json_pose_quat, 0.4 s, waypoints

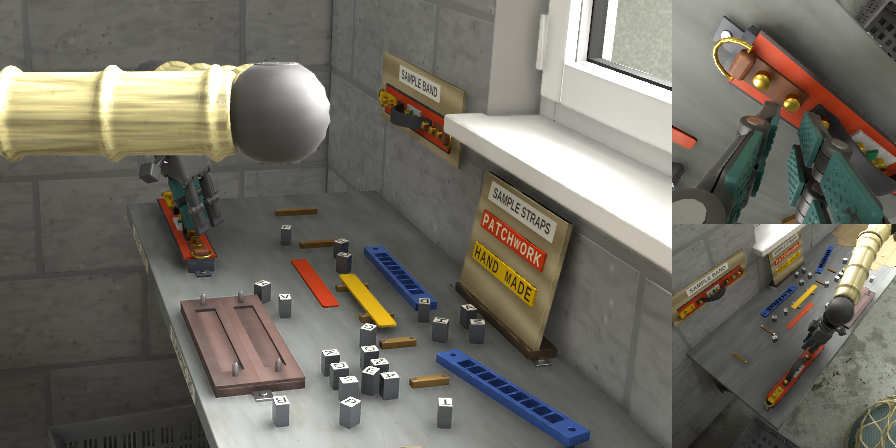R 589 7 70, 33 9 -94, -25 97 1, 19. Camera 88 -1552 612, 41 86 -32, 91 -42 4
{"arm": {"position": [0.589, 0.007, 0.070], "rotation": [0.169, -0.124, 0.977, 0.025], "gripper": 0.019}}

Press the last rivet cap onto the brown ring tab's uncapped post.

{"arm": {"position": [0.551, 0.034, 0.148], "rotation": [0.070, -0.126, 0.990, 0.008], "gripper": 0.059}}
